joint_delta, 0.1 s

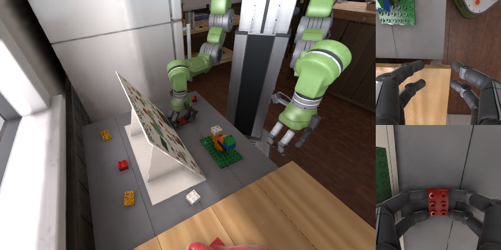R joints 6 -19 50 72 133 130 -21, 449 -236 -3, 0 0 -100, -84 54 0, 30, tips 18 -23 130, 18 23 130, -18 23 130, -18 -23 130. L joints -3 10 56 48 119 150 82, 572 173 130, 0 0 -100, -77 64 0, 46, tips 18 31 147, 18 -31 146, -18 -31 146, -18 30 146. Torso joints 648. Base. Camera 1031 69 559, -67 -33 -66, -39 92 -5

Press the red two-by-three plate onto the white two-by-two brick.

R500500498500502498501483t500504499i500494498m500494498r500506498 L500500501500500500500499t500500500i500500500m500500500r500500500 B500500500
